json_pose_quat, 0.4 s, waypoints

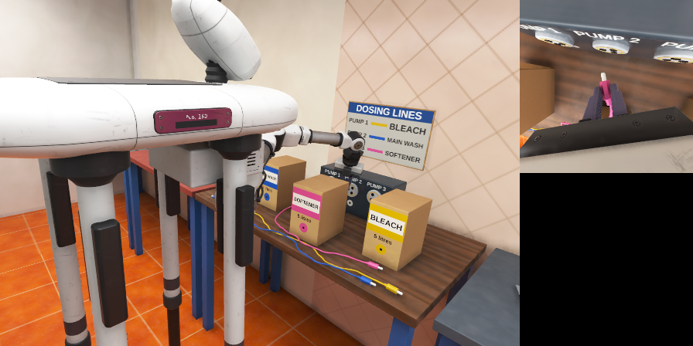R 918 87 162, 22 21 -95, 37 -92 -11, 16. Base. Camera -277 -638 624, 65 70 -30, 74 -67 5
{"arm": {"position": [0.918, 0.087, 0.162], "rotation": [0.083, -0.972, -0.178, -0.129], "gripper": 0.016}, "base": [0.000, 0.000, 0.000]}

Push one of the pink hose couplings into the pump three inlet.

{"arm": {"position": [0.931, 0.004, 0.093], "rotation": [0.133, -0.965, -0.049, -0.219], "gripper": 0.000}}
